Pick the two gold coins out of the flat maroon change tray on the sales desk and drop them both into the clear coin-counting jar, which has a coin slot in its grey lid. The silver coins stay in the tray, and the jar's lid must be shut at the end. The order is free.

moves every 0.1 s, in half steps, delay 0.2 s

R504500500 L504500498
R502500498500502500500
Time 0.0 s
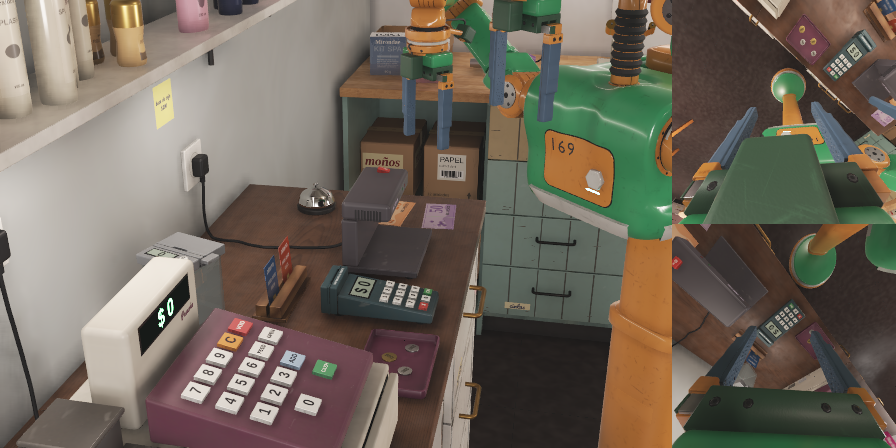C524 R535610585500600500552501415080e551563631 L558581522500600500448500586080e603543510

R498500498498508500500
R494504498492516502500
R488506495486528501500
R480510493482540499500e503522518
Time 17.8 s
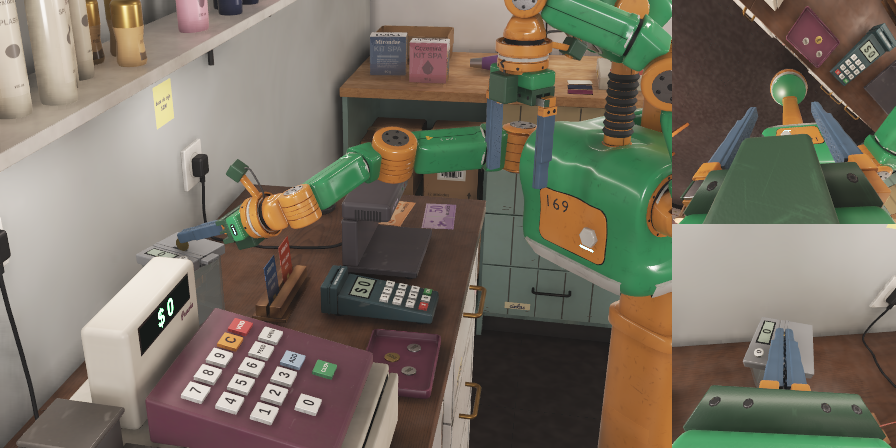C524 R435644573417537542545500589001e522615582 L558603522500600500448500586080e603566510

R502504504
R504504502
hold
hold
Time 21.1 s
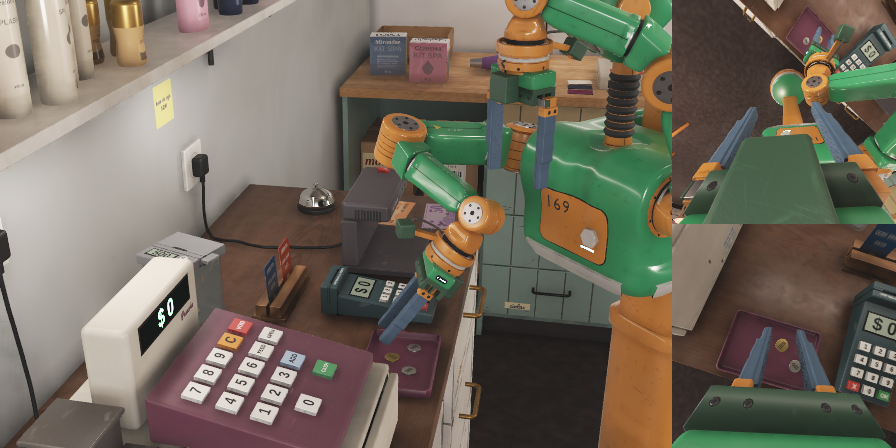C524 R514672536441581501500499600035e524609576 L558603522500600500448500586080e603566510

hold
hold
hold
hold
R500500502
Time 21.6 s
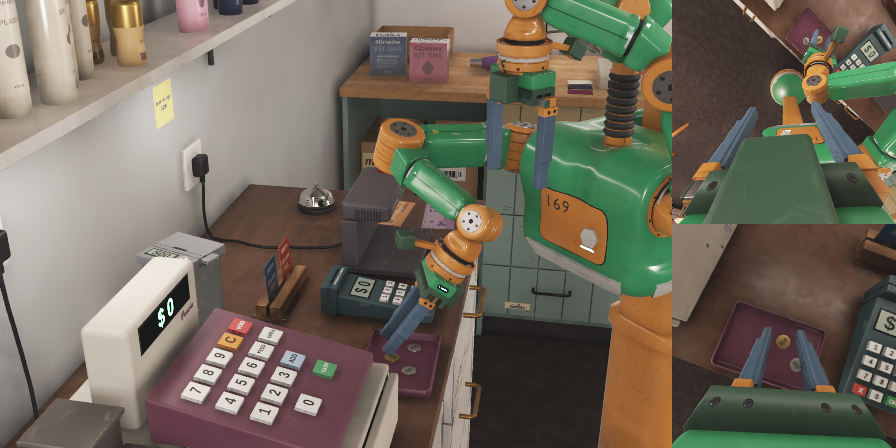C524 R515674536442582499498499600035e524610577 L559603522500600500448500586080e603566510

hold
R500500502
hold
hold
R506504500498500500500
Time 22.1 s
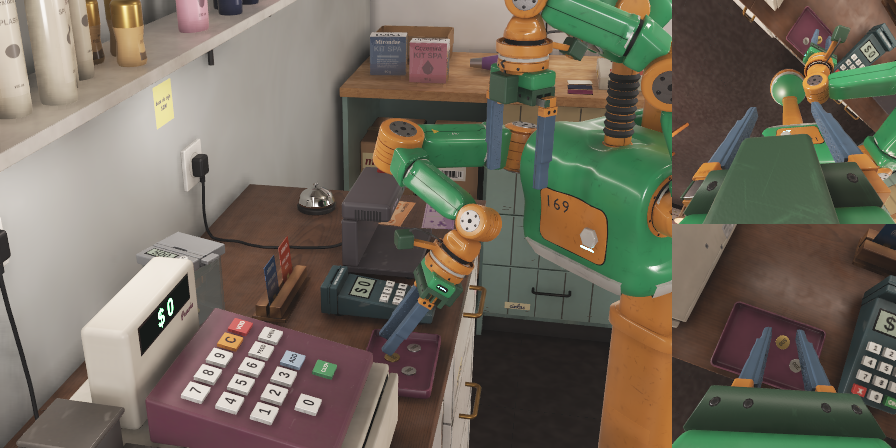C524 R514674536442582499498499600035e523610577 L558603522500600500448500586080e603566510

R508510500498500498500
R508514500
R508516500
R506516500
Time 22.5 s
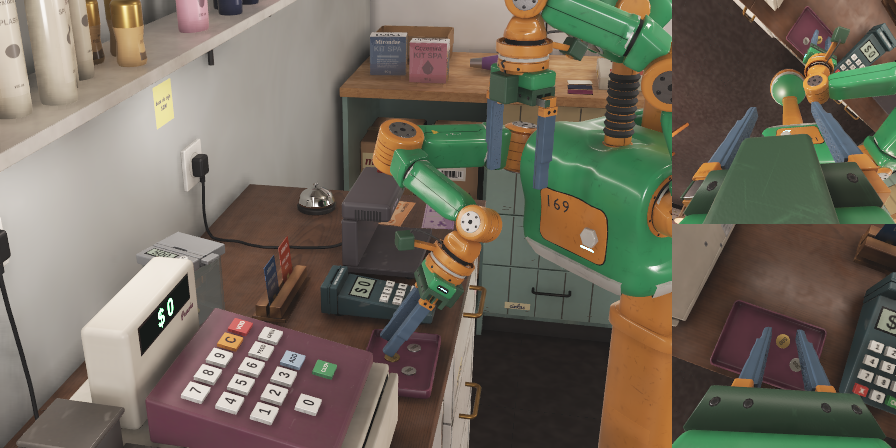C524 R515676536443582498498500600035e523611577 L558603522500600500448500586080e603566510

R504514500
R502512500
R502508500
hold
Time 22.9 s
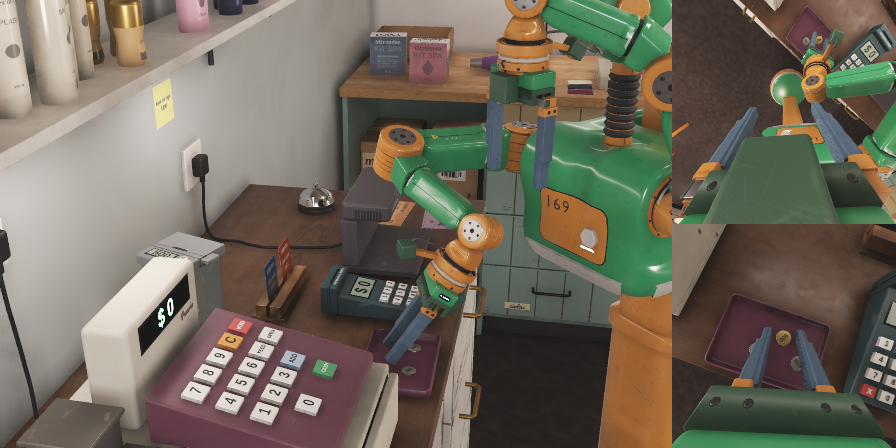C524 R516679536443582499498500600035e523613576 L558603522500600500448500586080e603566510

hold
hold
R504504502500500500485
hold
R502504500
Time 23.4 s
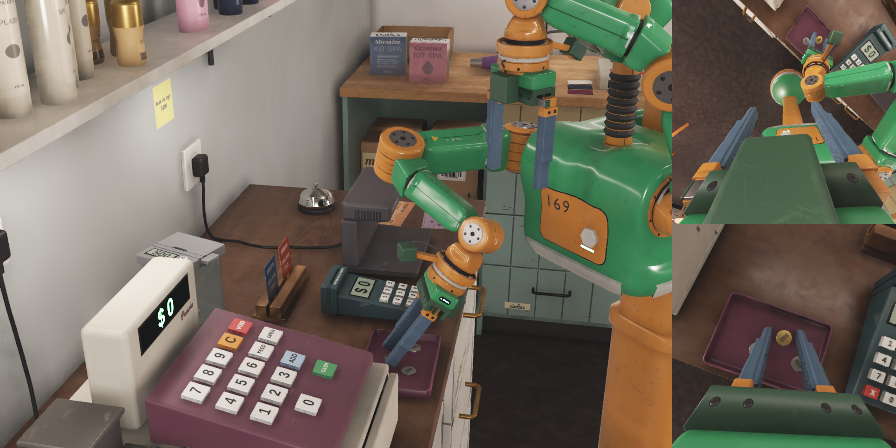C524 R516679536442582499498500600027e524613576 L559603522500600500448500586080e603566510

hold
R500496500
R498482502500500498497
R488464507500502500500e497470518
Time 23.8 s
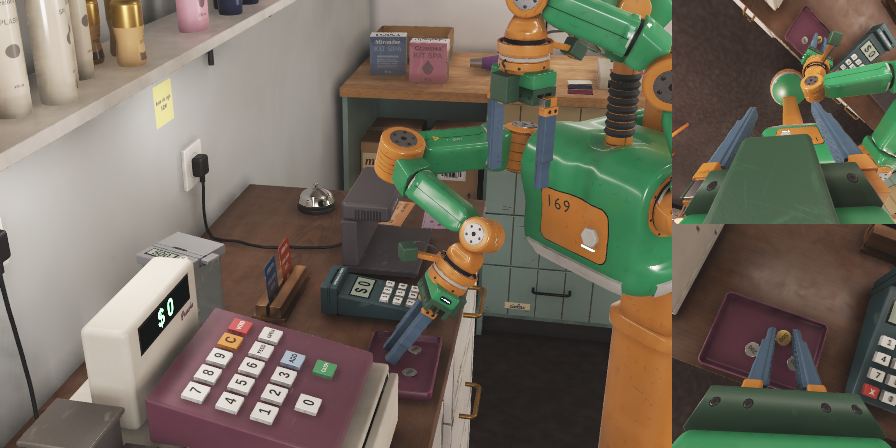C524 R516679536443582499498500600023e524613576 L559603522500600500448500586080e603566510

R475450515
R461440524500504502500
R442436535
R426440540500504502500
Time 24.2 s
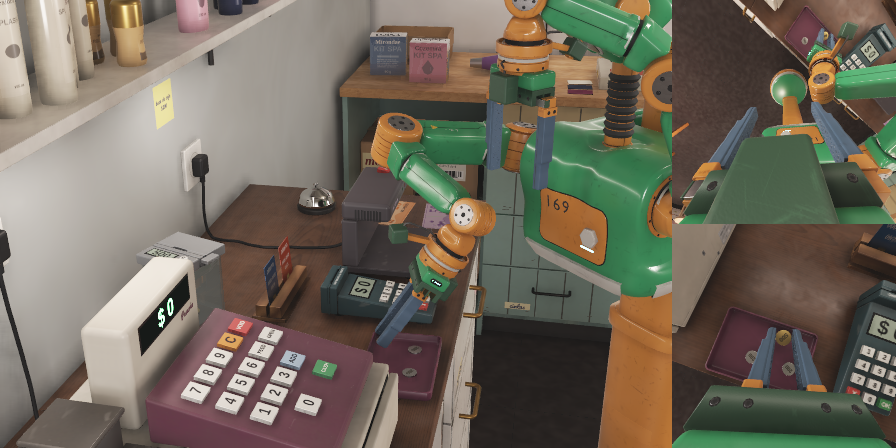C524 R510669539443582499499500600023e523606582 L559603522500600501448499586080e603566510

R417446543
R415450547502504502500
R415452549
R413456549502504504500
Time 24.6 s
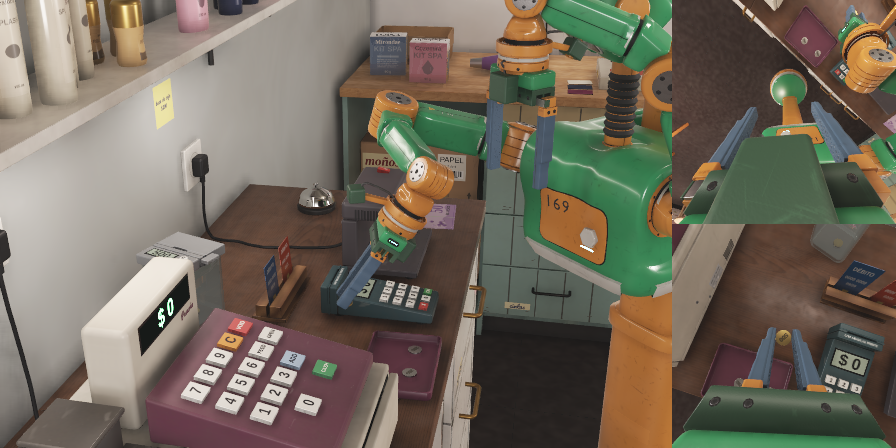C524 R494658548444583500501501600023e523602598 L558603522500600501448499586080e603566510

R411462549
R411464549502502504500
R409466551502502504500
R409470551502504504500e502496502
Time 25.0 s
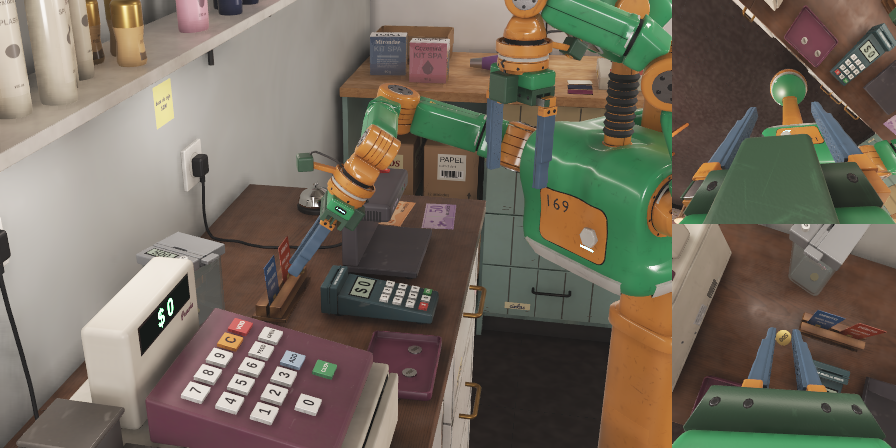C524 R475650559444583501503501600023e524602606 L558603522500600500448500586080e603566510

R409474553504504504500
R415478549
R427484542502502504500
R444494531502502504500
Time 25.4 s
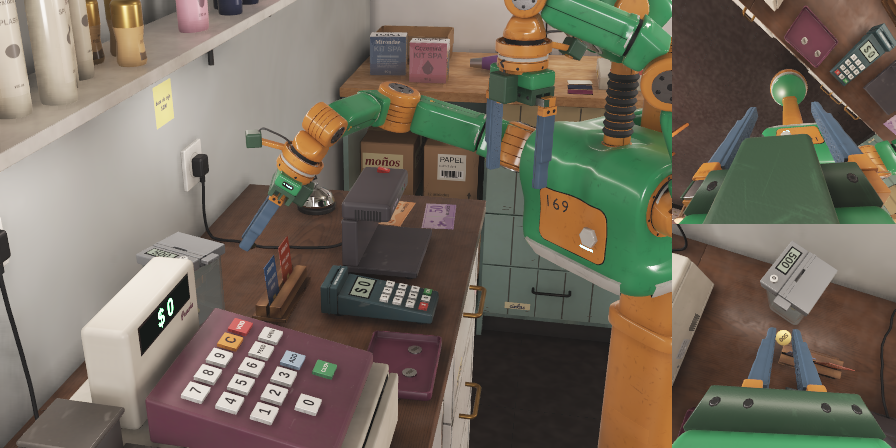C524 R456644570444583502504500600023e524602605 L558603522500600500448500586080e603566510

R461502522502502504500
R477506515502502504500
R492502506
hold
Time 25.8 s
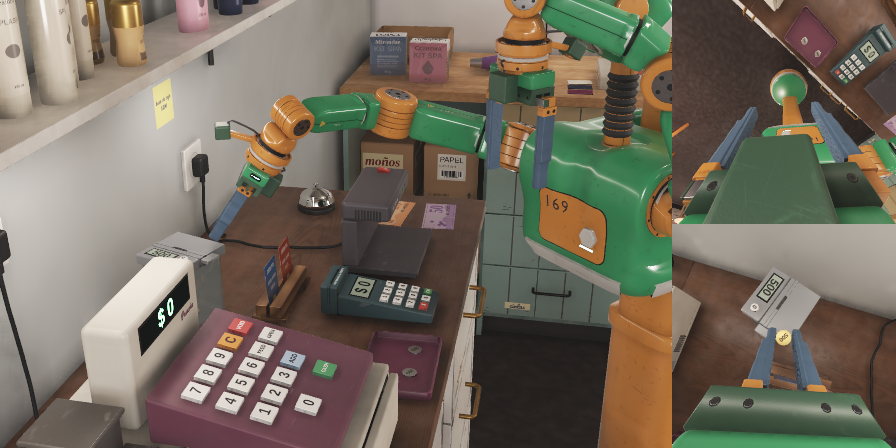C524 R447644575444583503505500600023e523603601 L558603522500600500448500586080e603566510

hold
hold
hold
hold
R504500498
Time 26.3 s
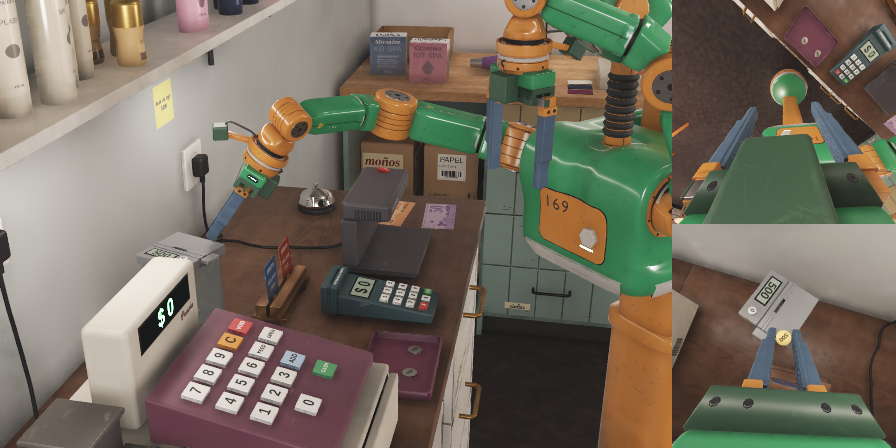C524 R446644575443582503506500600023e523604601 L558603522500600500448500586080e603566510

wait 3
R506504498
R506508496500498500500
R504510496
R504510498
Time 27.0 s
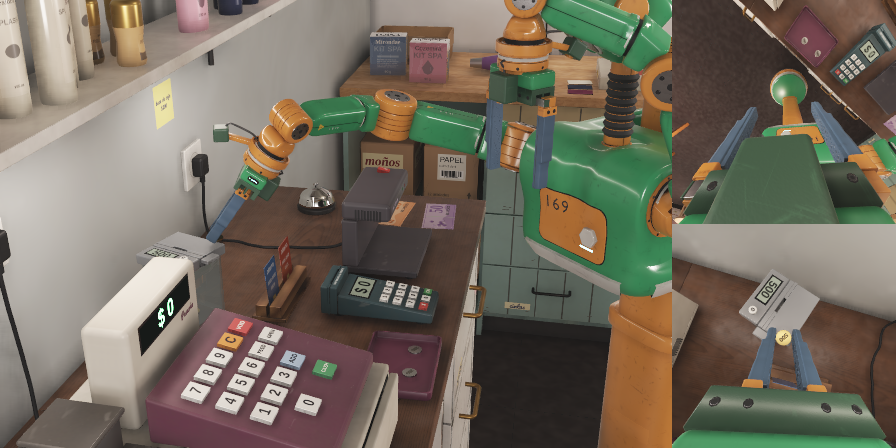C524 R447645575443582503505500600023e523604601 L558603522500600500448500586080e603566510

R504510498
R504510500
R504506500
R506502500500500500512
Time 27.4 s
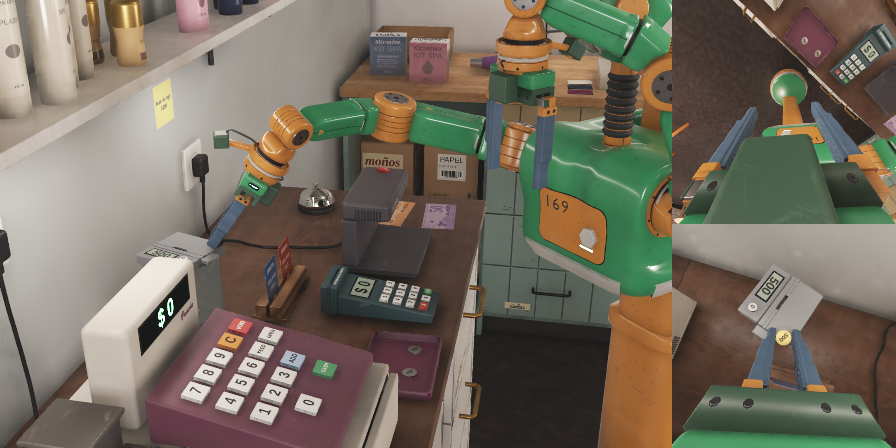C524 R447648574443582503505500600023e522605602 L558603522500600500448500586080e603566510

R506500498
hold
hold
R506498498500500504500
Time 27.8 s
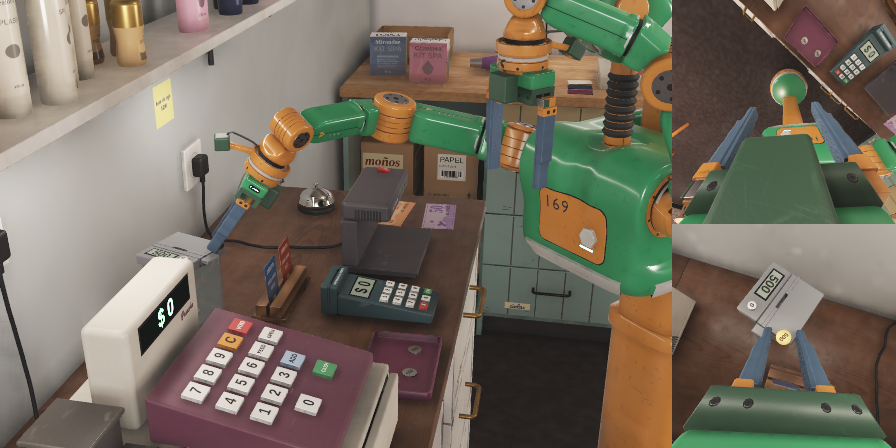C524 R447648574443582503505500600035e522605602 L558603522500600500448500586080e603566510

R517492491503508514500
R529486484509514523500
R533484480533494524500
R531486482559470519500
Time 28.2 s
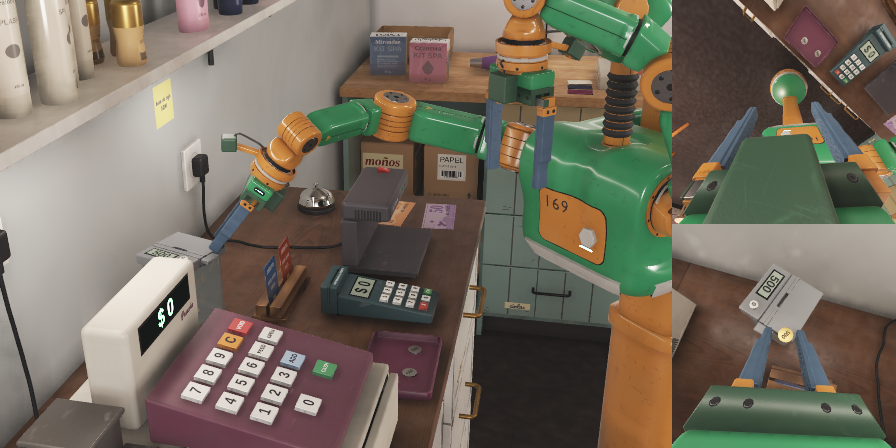C524 R449647573436576509510497599035e523604604 L558603522500600500448500586080e603566510

R525488487575462512500
R518492493582466507500e497486450
R510496497582472501500
R504498500584474497500
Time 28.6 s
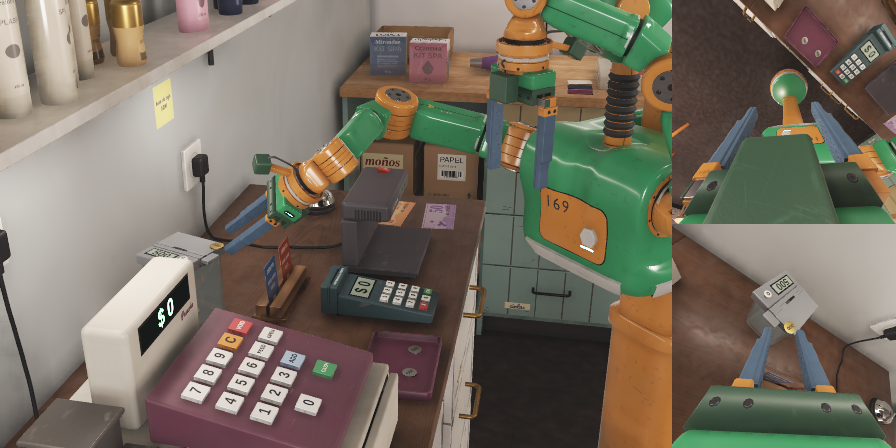C524 R454645570424559527491449586035e523602598 L558603522500600500448500586080e603566510

R498502504585480491500
R494506508581484487500e498530438
R489508509563486486500e498530462
R487510509539488486500e497524484
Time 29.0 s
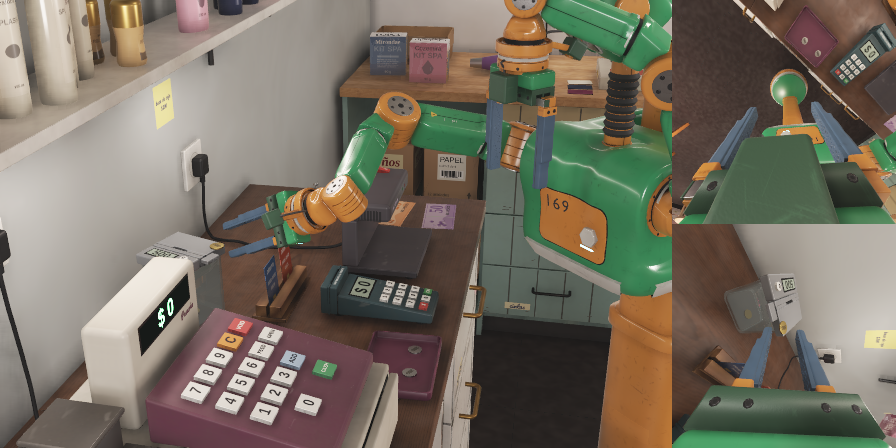C524 R453645571422541547476411538035e523604585 L558603522500600500448500586080e603566510

R494504508519494491500
hold
hold
hold
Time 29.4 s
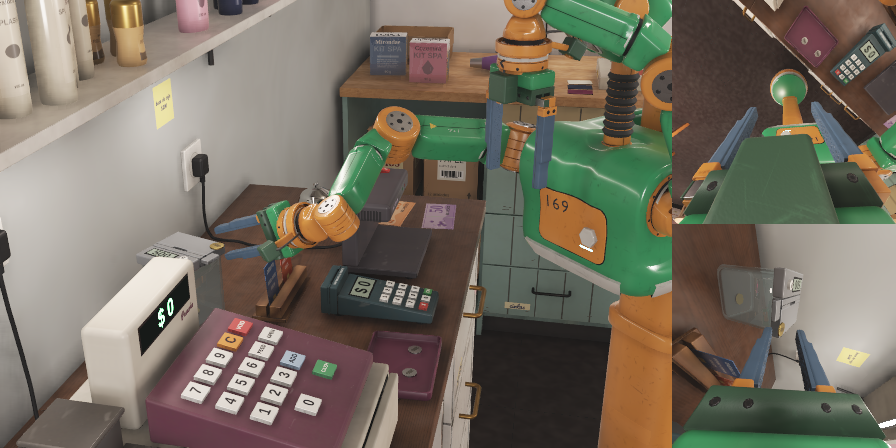C524 R451646573422538551468407519035e522607583 L558603522500600500448500586080e603566510

R498502506498500502500
R491504512498498502500
R489504511
R491502510
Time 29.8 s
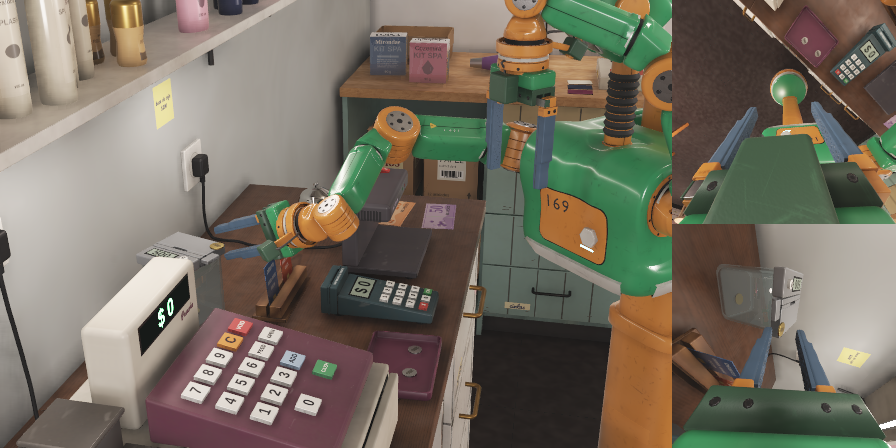C524 R450647574422537550468407520035e522607584 L558603522500600500448500586080e603566510

hold
R502500502500500500465
hold
hold
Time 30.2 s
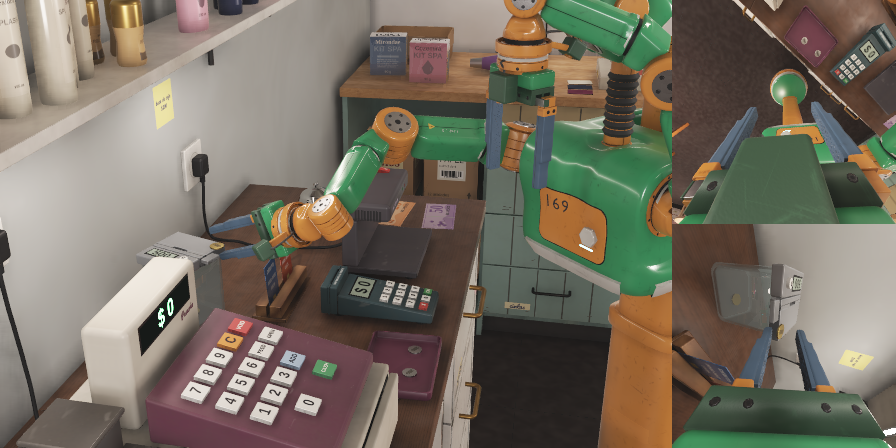C524 R448647575422538549468407520034e522608585 L558603522500600500448500586080e603566510

hold
R504496500498502502500
R500490500490506507500
R496484498477510515500
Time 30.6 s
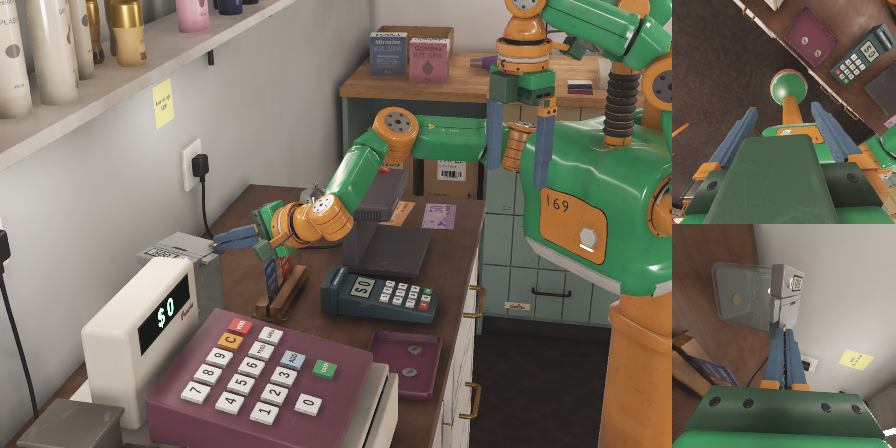C524 R448647575422538550469407521001e522608585 L558603522500600500448500586080e603566510

R490480497456516526500
R482478497440524537500
R476480495431528542500
R472484492429528542500
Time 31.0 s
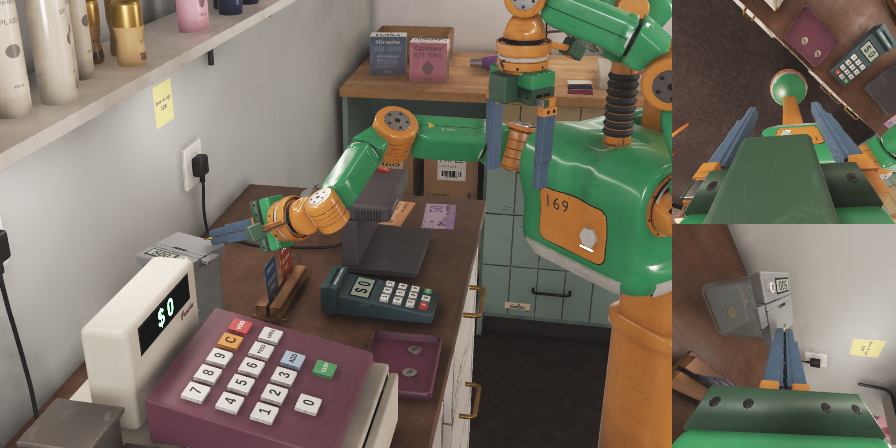C524 R446644575421538548489414550001e522608586 L558603522500600500448500586080e603566510

R472488494430526540500
R472492494430526540500
R474494495430526538500
R478498495432526536500
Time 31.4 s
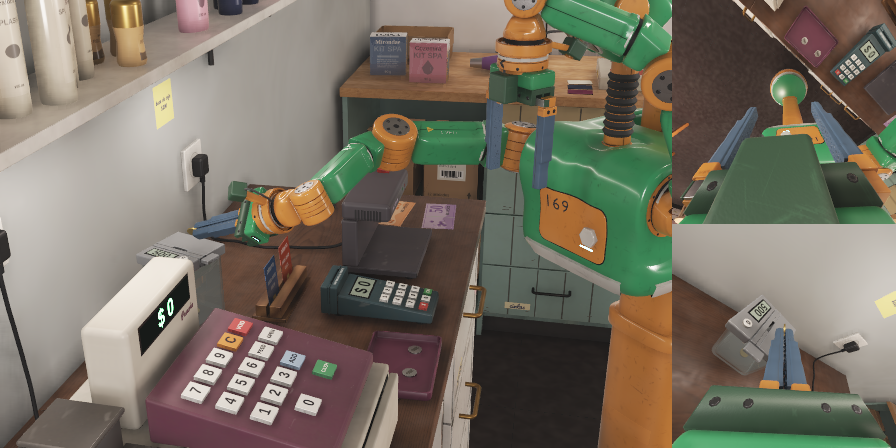C524 R439641574419538545525452584001e522611583 L558603522500600500448500586080e603566510

R488502497446520529500
R494504498461512522500
R500502498479506513500
hold
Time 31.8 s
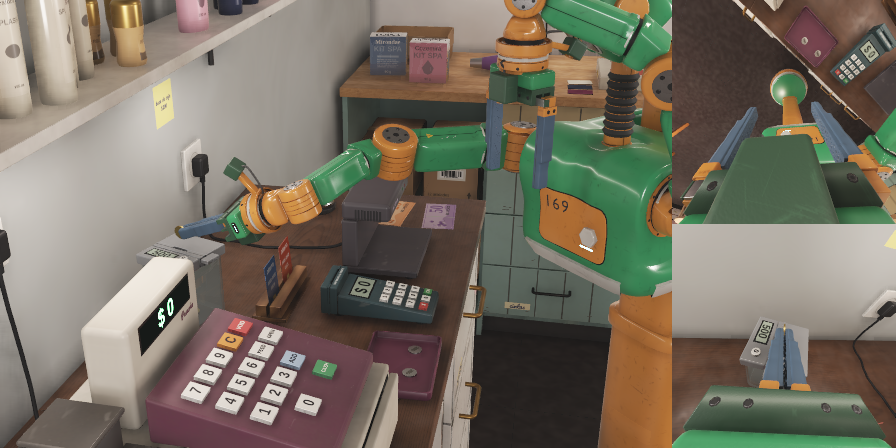C524 R435642573418538542544496590001e522614582 L558603522500600500448500586080e603566510

R504498500
hold
hold
hold
hold
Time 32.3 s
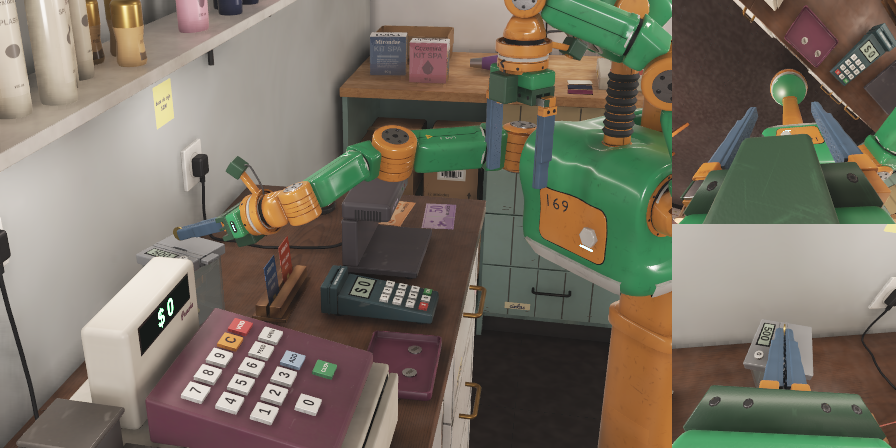C524 R435642573417537542545500589001e522614582 L558603522500600500448500586080e603566510

hold
R506496500
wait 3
R506502500
R508506502
R508508502
